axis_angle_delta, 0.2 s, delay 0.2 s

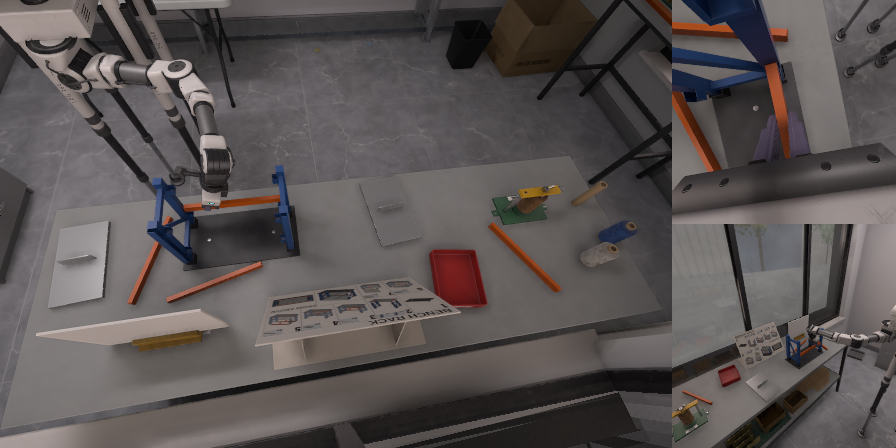R 711 344 128, -3 -38 -92, -100 4 1, 12. Base. Camera 1243 598 981, -42 13 -90, 20 98 5

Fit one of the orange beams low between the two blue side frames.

position: 0.0 0.0 -0.7; rotation: 1.00 -0.06 -0.01 0.7; gripper: 0.0
base: 0.0 0.0 0.0
